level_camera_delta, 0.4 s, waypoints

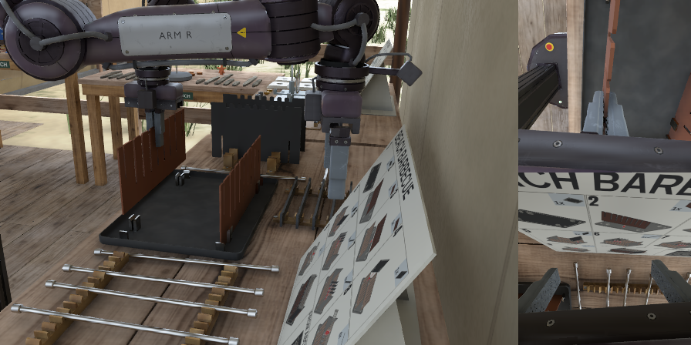R 108 238 654, 0 100 0, -8 0 -100, 110. L -212 303 1017, 0 100 0, 98 0 -21, 3. Base. Camera 457, 1 34 94, 100 -2 0

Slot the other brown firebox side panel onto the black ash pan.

R499499501500500500500 L500510501500500500497
